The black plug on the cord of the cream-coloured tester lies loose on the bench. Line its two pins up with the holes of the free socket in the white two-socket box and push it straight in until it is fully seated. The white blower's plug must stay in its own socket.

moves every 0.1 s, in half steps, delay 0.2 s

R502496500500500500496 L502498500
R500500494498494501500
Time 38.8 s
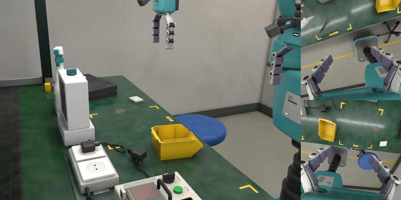C520 R511543501500600500468500595116e607447534 L587554416500600500468500595116e665438458

R498504485496486501492
R492510473491474504500
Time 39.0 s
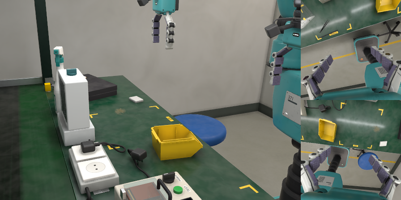C520 R511543501500600500468500595116e607447534 L587554416500600500468500595116e665438458

R489514462489464503496
R487516455486456505500
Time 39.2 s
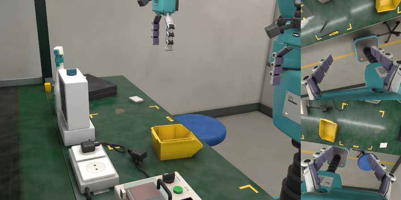C520 R511544499500600499465501594108e607447534 L587554416500600500468500595116e665438458

R486518451486452507496
R488518451484452506500
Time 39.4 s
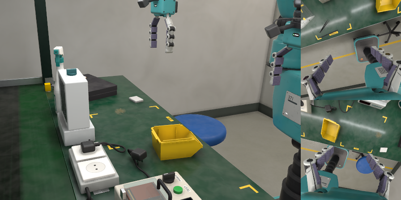C520 R510545497499600496458503591104e606448533 L587554415500600500468500595116e665438458

R488518451484452506496
R486518451484452506500
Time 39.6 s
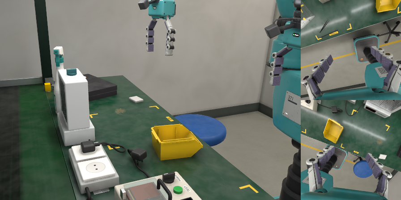C520 R509547492498600491444506582100e605449532 L587554415500600500468500595116e665438458

R486518451484452506496
R486520451484452504500
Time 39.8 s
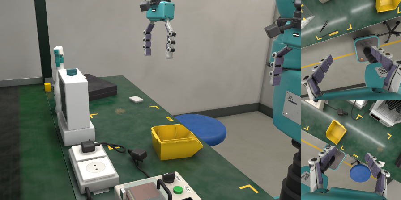C520 R508548489498599487433508574095e603450531 L587554415500600500468500595116e665438458

R488520451484452504496
R488518451484452506500
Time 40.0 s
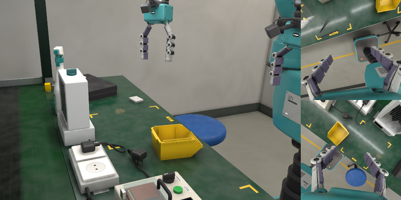C520 R506550484499598483424510564091e601451530 L587554415500600500468500595116e665438458

R488518449484452506496
R486518451484452506500
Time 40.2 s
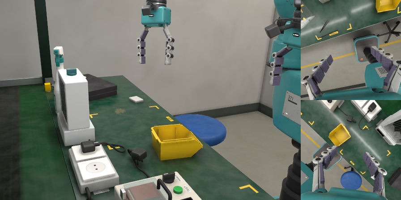C520 R505552480500598478416512553087e599453529 L587554415500600500468500595116e665438458

R486518451486452507496
R486518451484454506500
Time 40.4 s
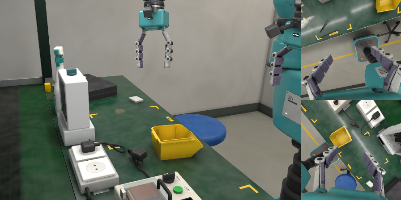C520 R504554476502597474409512540083e596455528 L587554415500600500468500595116e665438458

R488518451484454506497
R488518451484452504500
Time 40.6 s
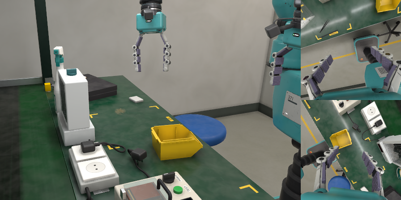C520 R503555472504596471405512527078e593457527 L587554415500600500468500595116e665438458

R488518451484452504495
R486518451484452506500
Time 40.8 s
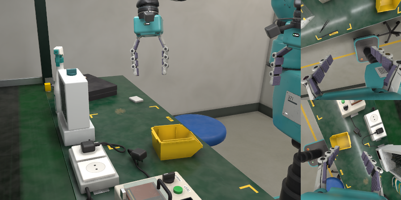C520 R501557468506594468402512515075e591460526 L587554415500600500468500595116e665438458

R488520451484452506497
R488518451484452506500
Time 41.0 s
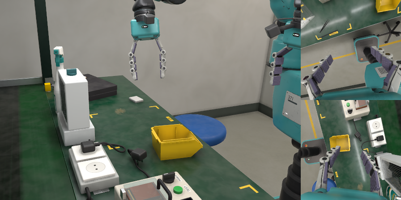C520 R500559464510593465401511501070e588463524 L587554415500600500468500595116e665438458

R488518451484452506496
R488518451484452506500 L501496502
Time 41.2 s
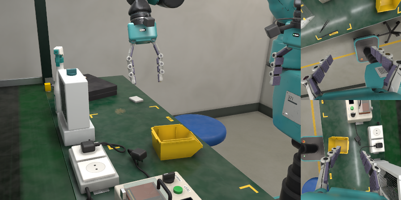C520 R499561461513592463401509487067e584467522 L587554415500600500468500595116e665438458

R488518451486452505496
R487518453486454505500
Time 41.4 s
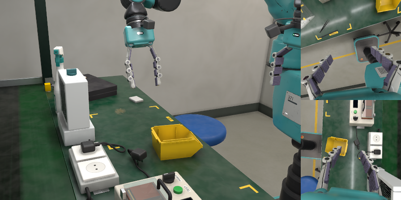C520 R498562456517590461404506473063e581471521 L587554415500600500468500595116e665438458

R487518453484454504496
R487520453484454506500
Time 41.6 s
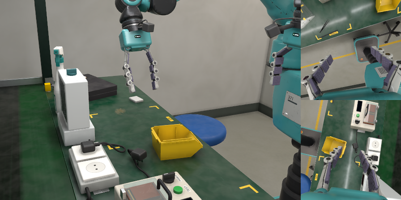C520 R497564453521589460408504461059e578476519 L587554416500600500468500595116e665438458

R488520451484452506500
R491518456484456506500
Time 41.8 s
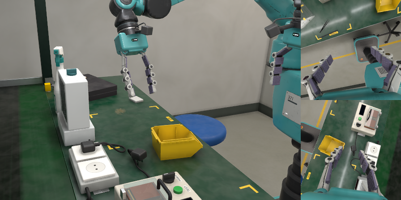C520 R495566449525588459414501449054e575482516 L587554416500600500468500595116e665438458

R491514463486462505500
R494508476491474504500
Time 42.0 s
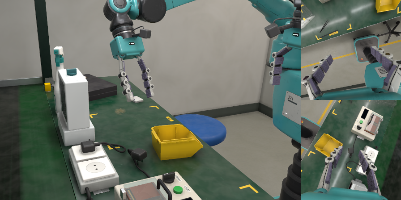C520 R494568445529587459421497438054e572488514 L587554416500600500468500595116e665438458

R497504487
R501500494498494501500
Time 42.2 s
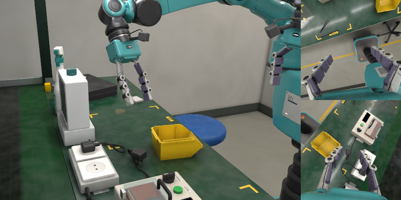C520 R493569442532586460428494430054e570496512 L587554416500600500468500595116e665438458

hold
hold
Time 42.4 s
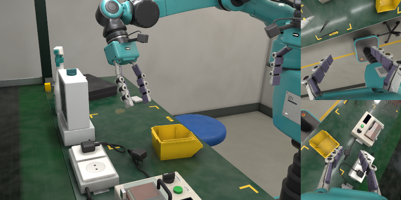C520 R493569441533585460431493428054e568500511 L587554416500600500468500595116e665438458

hold
R501496502
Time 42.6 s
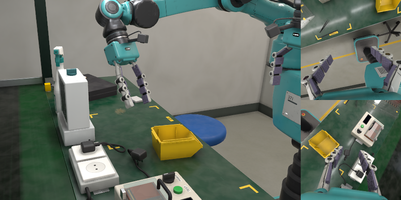C520 R493570440534585460432493427054e568501511 L587554416500600500468500595116e665438458

hold
R503494505
R503492505
hold
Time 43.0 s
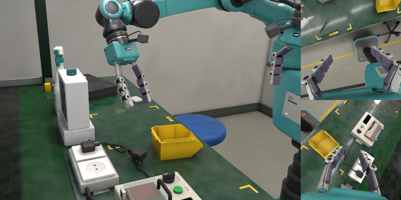C520 R493570440533585460432493427054e568501511 L587554416500600500468500595116e665438458

hold
hold
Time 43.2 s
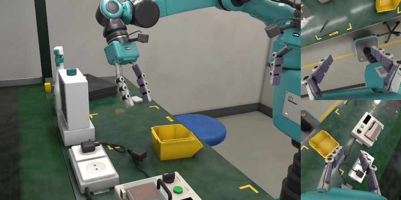C520 R493569441533585460432493427054e568500511 L587554416500600500468500595116e665438458

hold
R501504502e496520499 L502504500e495508497
R501516502e496534499 L502516500e495520497
R501536502e496552499 L502534500e495538497
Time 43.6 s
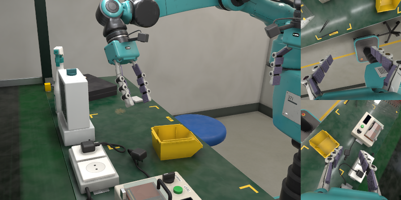C520 R493569441533585460432493427054e568500511 L587554416500600500468500595116e665438458

R502552500e496566499 L501552502e491552496
R502566500e496574499 L501566502e487560493
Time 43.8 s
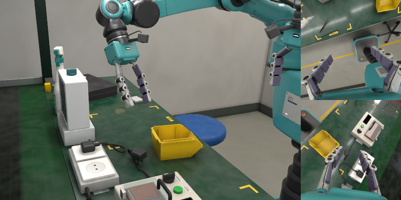C520 R493570441533585460432493427054e568501511 L587555416500600500468500595116e665439458

R504564501e496574499 L501564502e489560493
R504562501e496574499 L502564500e489560495
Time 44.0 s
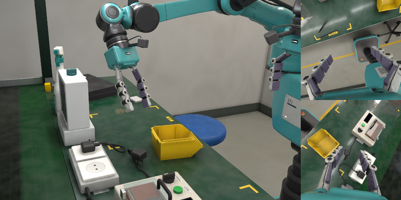C520 R493574441533585460432493427054e568505511 L587559415500600500468500595116e665443458

R503556503e496574499 L502558500e493560496
R501556502e496576499 L502558500e493562496
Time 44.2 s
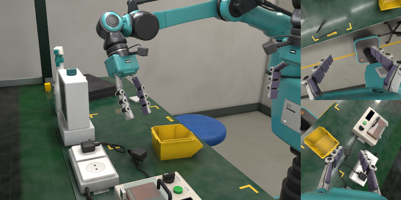C520 R493580441533585460432493427054e568510511 L587565416500600500468500595116e664448457

R501556502e496576499 L501556502e497562497
R501548502e496574499 L501548502e502560500
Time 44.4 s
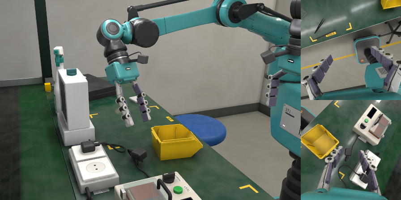C520 R493585441533585460432493427054e568515511 L587570415500600500468500595116e664453457

R502532500e496558499 L501532502e502546500
Le500526500
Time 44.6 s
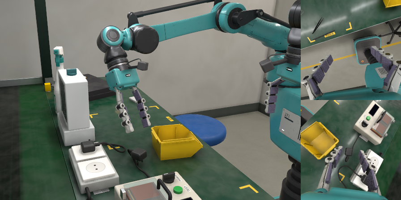C520 R493590441533585460432493427054e568520511 L587575415500600500468500595116e664458457

hold
hold
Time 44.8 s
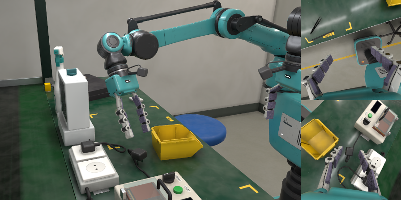C520 R493593441534585460432493427054e568524511 L587578416500600500468500595116e665462458

R501500502
hold
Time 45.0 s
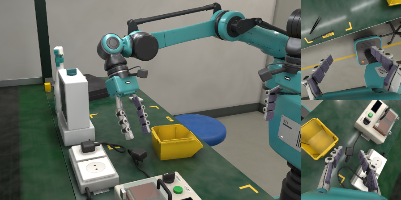C520 R493594441534585460432493427054e569525511 L587579416500600500468500595116e666463458

hold
hold
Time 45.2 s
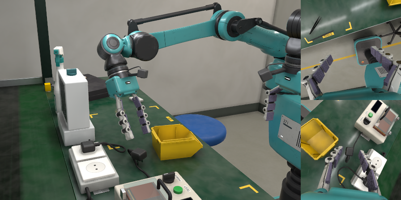C520 R493594441533585460432493427054e568525511 L587579416500600500468500595116e665463458

R500514502499500498500
R497532503497502497500
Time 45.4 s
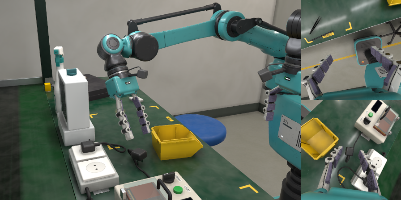C520 R493594441533585460432493427054e568525511 L587579416500600500468500595116e665463458

R497550505497504495500
R497556505495504495500
